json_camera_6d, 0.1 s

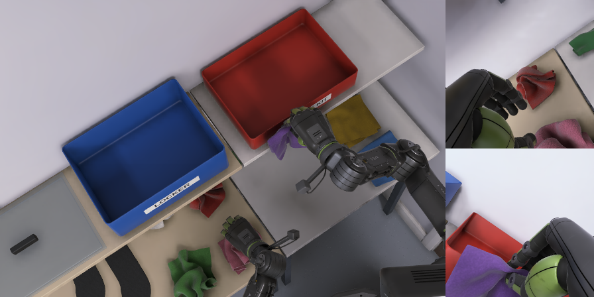R 167 -62 1550, -26 -20 94, -47 -83 -31, 0, tips 17 34 124, 22 50 126, 2 46 125, -12 47 122, -27 49 109. L 57 242 1835, -7 16 98, 62 78 -8, 33, tips 15 -23 124, 21 -71 125, 4 -71 125, -12 -71 122, -28 -73 109. Base. Camera 1932, -10 -37 -92
{"right": {"position": [0.167, -0.062, 1.550], "rotation": [-0.843, 0.523, -0.124, -0.469, -0.828, -0.306], "gripper": 0.000, "thumb": [0.017, 0.034, 0.124], "index": [0.022, 0.050, 0.126], "middle": [0.002, 0.046, 0.125], "ring": [-0.012, 0.047, 0.122], "little": [-0.027, 0.049, 0.109]}, "left": {"position": [0.057, 0.242, 1.835], "rotation": [0.782, -0.602, 0.159, 0.618, 0.781, -0.084], "gripper": 0.033, "thumb": [0.015, -0.023, 0.124], "index": [0.021, -0.071, 0.125], "middle": [0.004, -0.071, 0.125], "ring": [-0.012, -0.071, 0.122], "little": [-0.028, -0.073, 0.109]}, "base": [0.000, 0.000, 0.000]}

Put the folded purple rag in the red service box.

{"right": {"position": [0.155, -0.078, 1.556], "rotation": [-0.843, 0.522, -0.125, -0.482, -0.839, -0.255], "gripper": 0.000, "thumb": [0.019, 0.062, 0.112], "index": [0.019, 0.032, 0.117], "middle": [0.005, 0.039, 0.121], "ring": [-0.012, 0.048, 0.122], "little": [-0.027, 0.050, 0.109]}, "left": {"position": [0.057, 0.242, 1.834], "rotation": [0.783, -0.602, 0.159, 0.618, 0.782, -0.083], "gripper": 0.033, "thumb": [0.015, -0.023, 0.124], "index": [0.021, -0.070, 0.125], "middle": [0.004, -0.072, 0.125], "ring": [-0.012, -0.071, 0.122], "little": [-0.027, -0.074, 0.110]}, "base": [0.000, 0.000, 0.000]}
